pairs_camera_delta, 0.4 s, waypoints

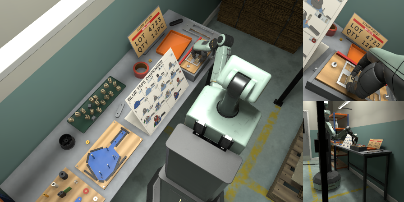R 290 -265 1687, 0 49 87, -78 -55 30, 7, tips 20 38 148, 21 74 150, 8 54 76, -13 52 67. Base. Camera 2296, -2 -50 -87

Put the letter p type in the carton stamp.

position x=+0 y=+2 z=+3 grip=-7 thumb thumb_x=+2 thumb_y=+8 thumb_z=-2 index index_x=+1 index_y=-9 index_z=-2 middle middle_x=+0 middle_y=+0 middle_z=+0 ring ring_x=+0 ring_y=+0 ring_z=+0 | base forward=+0 left=+0 turn_left=+0.0
